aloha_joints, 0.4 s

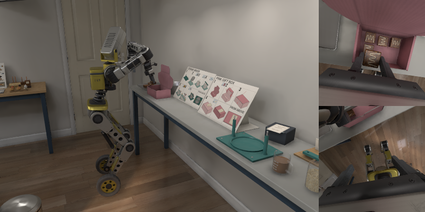R joints 121 7 -75 107 -55 97 -74, 240 37 256, 0 0 -100, 0 -100 0, 110. L joints 91 32 -77 116 77 -102 88, 427 94 129, 32 4 -95, 13 -99 0, 44. Torso joints 326. Base. Camera -87 -2154 632, 23 92 -31, 97 -25 -1
[1.580, 0.558, -1.348, 2.017, 1.342, -1.773, 1.530, 0.40, 2.109, 0.127, -1.307, 1.867, -0.960, 1.698, -1.288, 1.00, 0.326, 0.000, 0.000, 0.000]

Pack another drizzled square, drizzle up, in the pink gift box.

[1.614, 0.276, -1.453, 1.785, 1.307, -1.717, 1.637, 0.35, 2.104, 0.126, -1.312, 1.875, -0.966, 1.690, -1.285, 1.00, 0.330, 0.000, 0.000, 0.000]
